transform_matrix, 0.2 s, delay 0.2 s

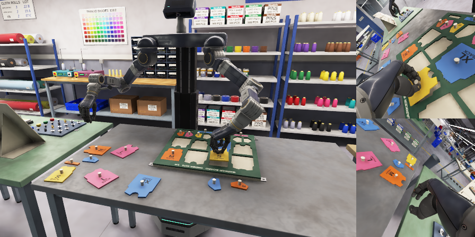R 432 -419 121, 0 -1 -100, 100 0 0, 22, tips 15 28 124, 23 65 125, 6 66 125, -10 40 66, -22 39 60. L 521 297 65, -3 0 -100, 3 100 0, 4, tips 15 -38 124, 23 -58 126, 6 -55 126, -10 -42 59, -22 -41 53. Base. Camera 1390 342 513, -91 -25 -33, -26 97 -1
right matrix: -0.001 1.000 0.004 0.432 1.000 0.001 -0.005 -0.419 -0.005 0.004 -1.000 0.121; gripper: 0.022; thumb: 0.015 0.028 0.124; index: 0.023 0.065 0.125; middle: 0.006 0.066 0.125; ring: -0.010 0.040 0.066; little: -0.022 0.039 0.060
left matrix: -0.999 0.026 -0.032 0.521 0.026 1.000 0.004 0.297 0.032 0.003 -0.999 0.065; gripper: 0.004; thumb: 0.015 -0.038 0.124; index: 0.023 -0.058 0.126; middle: 0.006 -0.055 0.126; ring: -0.010 -0.042 0.059; little: -0.022 -0.041 0.053
base: 0.000 0.000 0.000

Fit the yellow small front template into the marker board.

right thumb: 0.015 0.029 0.124; little: -0.021 0.039 0.060
left matrix: -0.998 0.041 -0.036 0.518 0.041 0.999 0.005 0.298 0.037 0.003 -0.999 0.058; gripper: 0.000; thumb: 0.016 -0.045 0.122; index: 0.023 -0.054 0.124; middle: 0.006 -0.052 0.124; ring: -0.010 -0.041 0.059; little: -0.021 -0.041 0.053
